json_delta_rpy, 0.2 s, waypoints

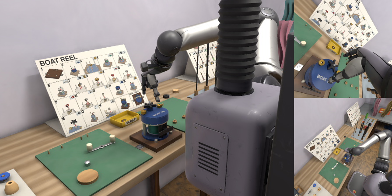R 404 -130 149, 0 0 -100, 97 -23 0, 52, tips 13 -4 105, 12 84 105, 5 36 62, -9 34 55. Base. Camera -158 409 429, 69 -64 -35, -69 -72 -5

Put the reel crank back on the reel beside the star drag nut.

{"arm": {"position": {"x": -0.1, "y": 0.1, "z": 0.0}, "grip": 0.75, "thumb": {"thumb_x": -0.2, "thumb_y": -7.2, "thumb_z": -1.5}, "index": {"index_x": 0.3, "index_y": 4.4, "index_z": -1.4}, "middle": {"middle_x": -0.9, "middle_y": 0.0, "middle_z": 0.2}, "ring": {"ring_x": -0.2, "ring_y": 0.0, "ring_z": 0.6}}, "base": {"forward": 0.0, "left": -0.1, "turn_left": 0.0}}
